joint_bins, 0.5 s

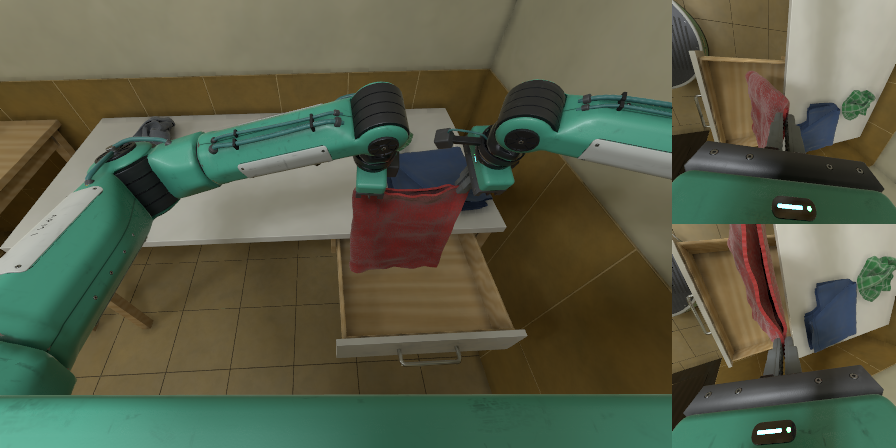R joints 96 58 -97 121 74 -77 -28, 558 -260 1139, 34 2 -94, 94 5 34, 4. L joints 77 10 -75 104 58 -103 171, 551 -65 1141, 35 -2 -94, 93 -6 35, 5. Torso joints 772. Base. Head 0 52. Camera 129 -5 1557, 62 0 -78, 0 -100 0

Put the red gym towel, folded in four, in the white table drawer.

128 128 128 128 128 128 128 9 128 128 128 128 128 128 128 11 128 113 112 128 128 128
